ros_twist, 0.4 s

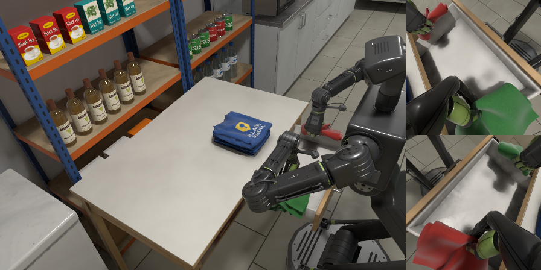R 274 -246 819, 0 -50 -86, 0 86 -50, 4, tips 14 30 125, 22 48 125, 4 48 126, -13 48 122, -27 49 109. L 275 113 816, 0 50 -87, -1 87 50, 5, tips 15 -26 125, 21 -46 124, 5 -46 125, -13 -47 121, -28 -49 109. Base. Camera -27 1015 1872, 49 -59 -64, -82 -57 -10

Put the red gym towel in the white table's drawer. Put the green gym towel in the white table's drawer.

right_twist: {linear: {x: 0.000, y: 0.055, z: -0.058}, angular: {x: 0.00, y: 0.00, z: 0.00}}
right_gripper: {position: 0.000}
right_thumb: {thumb_x: 0.000, thumb_y: 0.000, thumb_z: 0.000}
right_index: {index_x: 0.000, index_y: 0.000, index_z: 0.000}
right_middle: {middle_x: 0.000, middle_y: 0.000, middle_z: 0.000}
right_ring: {ring_x: 0.000, ring_y: 0.000, ring_z: 0.000}
right_little: {little_x: 0.000, little_y: 0.000, little_z: 0.000}
left_twist: {linear: {x: 0.003, y: -0.054, z: -0.056}, angular: {x: 0.00, y: 0.00, z: 0.00}}
left_gripper: {position: 0.000}
left_thumb: {thumb_x: 0.000, thumb_y: 0.000, thumb_z: 0.000}
left_index: {index_x: 0.000, index_y: 0.000, index_z: 0.000}
left_middle: {middle_x: 0.000, middle_y: 0.000, middle_z: 0.000}
left_ring: {ring_x: 0.000, ring_y: 0.000, ring_z: 0.000}
left_little: {little_x: 0.000, little_y: 0.000, little_z: 0.000}
cmd_vel: {linear: {x: 0.000, y: 0.000}, angular: {z: 0.000}}
